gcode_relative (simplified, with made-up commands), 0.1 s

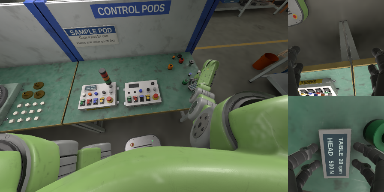R 504 -558 27, -1 0 -100, 97 24 0, 64, tips 18 -40 146, 18 40 146, -18 39 146, -18 -40 146. L 151 574 125, 31 -9 -95, 28 96 0, 126, tips 18 74 147, 18 -74 147, -18 -74 147, -18 74 147. Base. Head -10 62. Camera 96 -12 773, 46 -8 -88, -18 -98 0

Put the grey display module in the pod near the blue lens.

T1 G91 G1 X0.0 Y0.0 Z0.0 A0.0 B0.0 C0.0 S59.8
T1 M100 (thumb) 0.0 3.4 -0.2
T1 M100 (index) 0.0 -3.0 0.1
T1 M100 (middle) 0.0 -3.0 0.0
T1 M100 (ring) 0.0 3.3 0.0
